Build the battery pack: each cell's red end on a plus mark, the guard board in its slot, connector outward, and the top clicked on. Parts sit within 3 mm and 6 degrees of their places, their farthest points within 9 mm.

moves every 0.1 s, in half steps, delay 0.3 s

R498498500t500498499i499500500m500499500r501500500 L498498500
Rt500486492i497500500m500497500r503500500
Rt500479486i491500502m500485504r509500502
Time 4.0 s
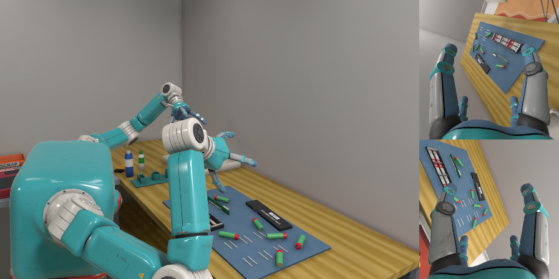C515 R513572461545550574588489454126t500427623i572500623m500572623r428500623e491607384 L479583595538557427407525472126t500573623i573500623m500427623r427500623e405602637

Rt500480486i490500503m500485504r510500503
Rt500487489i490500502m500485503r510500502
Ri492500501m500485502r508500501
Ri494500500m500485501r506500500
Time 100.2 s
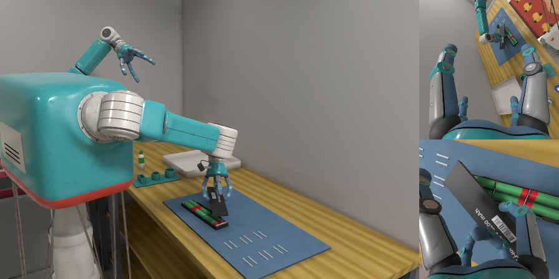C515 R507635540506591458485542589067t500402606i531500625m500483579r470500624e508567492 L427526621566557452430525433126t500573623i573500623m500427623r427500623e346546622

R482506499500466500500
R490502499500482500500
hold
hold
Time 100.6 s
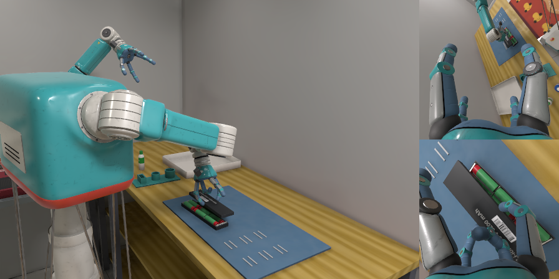C515 R502638540523591465449542575067t500402606i531500625m500483579r470500624e508566493 L427526621566557452430525433126t500573623i573500623m500427623r427500623e346546622

hold
R495496495
R487496490
R480502485502502500500
R477506480
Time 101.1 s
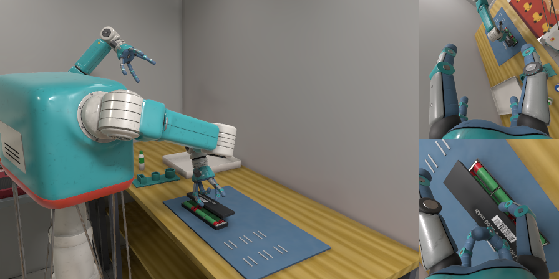C515 R501638540525591466445542572067t500402606i531500625m500483579r470500624e508566492 L427526621566557452430525433126t500573623i573500623m500427623r427500623e346546622

R482510485
R491510493502500500500
R496512497
R498512498
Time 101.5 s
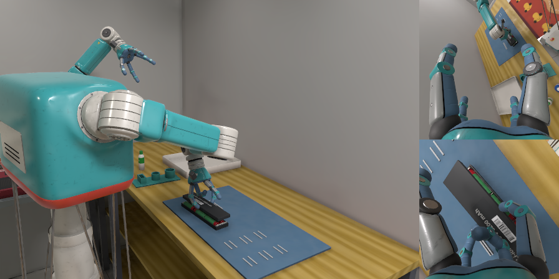C515 R497640537524591466445541573067t500402606i531500625m500483579r470500624e509568490 L427526621566557452430525433126t500573623i573500623m500427623r427500623e346546622

R498510498
R498508498
hold
hold
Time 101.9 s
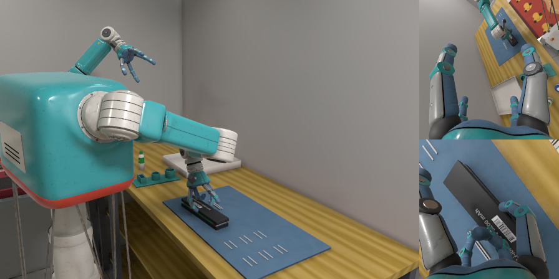C515 R496642536524591467445541573067t500402606i531500625m500483579r470500624e508569490 L427526621566557452430525433126t500573623i573500623m500427623r427500623e346546622

hold
Ri510500500r490500500
hold
Ri511500500r490500500
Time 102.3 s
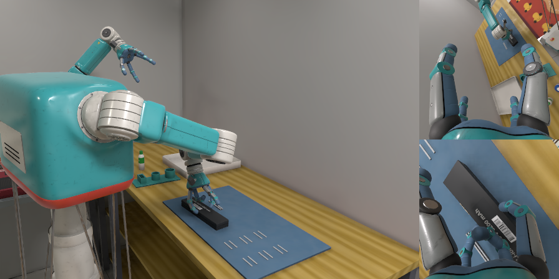C515 R496643536524591467445541573067t500402606i531500625m500483579r470500624e508570490 L427526621566557452430525433126t500573623i573500623m500427623r427500623e346546622

Ri506500499r492500499
Ri501500499r497500499
Ri498500499r500500499
hold
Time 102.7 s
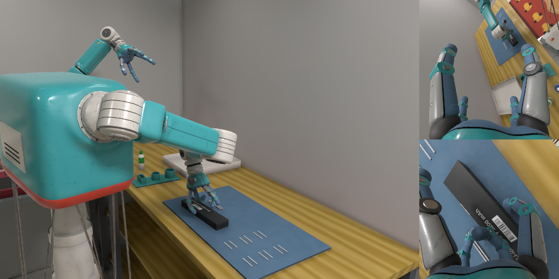C515 R496643536524591467445541573067t500402606i541500625m500483579r461500624e508570490 L427526621566557452430525433126t500573623i573500623m500427623r427500623e346546622

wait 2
R500482500
R502466502
R516470512502500498500
R529486524505500495500
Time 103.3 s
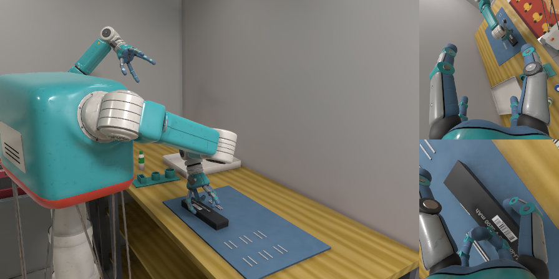C515 R496643536524591467445541573067t500402606i540500624m500483579r460500623e508570490 L427526621566557452430525433126t500573623i573500623m500427623r427500623e346546622

R532498527505500495500
R527504522503500494500
R515512510
R504520503
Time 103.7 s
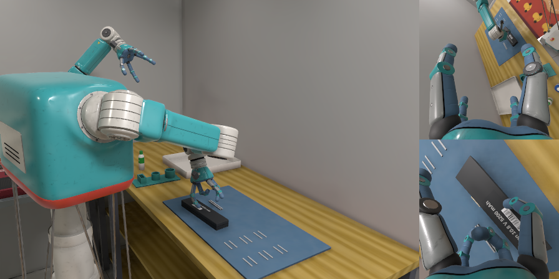C515 R501639540526591469446540574067t500402606i540500624m500483579r460500623e509567491 L427526621566557452430525433126t500573623i573500623m500427623r427500623e346546622

R498526500
R500526500
R500526500
R500524500i498500503
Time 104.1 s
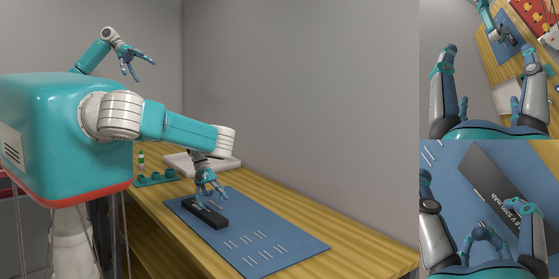C515 R504641542528591469447541574067t500402606i540500623m500483579r460500623e507568493 L427526621566557452430525433126t500573623i573500623m500427623r427500623e346546622

Ri495500503
Ri494500503
R500518500
R500502500i494500503
